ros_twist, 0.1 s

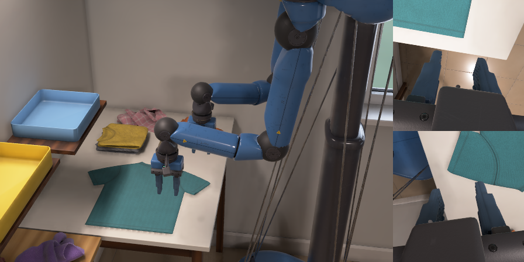R 359 -14 168, 0 0 -100, 100 -1 0, 43. L 432 237 165, 0 0 -100, -100 1 0, 43. Base. Camera 139 1630 1232, 12 -85 -51, -99 -15 0

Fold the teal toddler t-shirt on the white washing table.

right_twist: {linear: {x: 0.003, y: -0.008, z: -0.021}, angular: {x: 0.00, y: 0.00, z: 0.00}}
right_gripper: {position: 0.043}
left_twist: {linear: {x: 0.002, y: 0.001, z: -0.013}, angular: {x: 0.00, y: 0.00, z: 0.00}}
left_gripper: {position: 0.043}
cmd_vel: {linear: {x: 0.000, y: 0.000}, angular: {z: 0.00}}
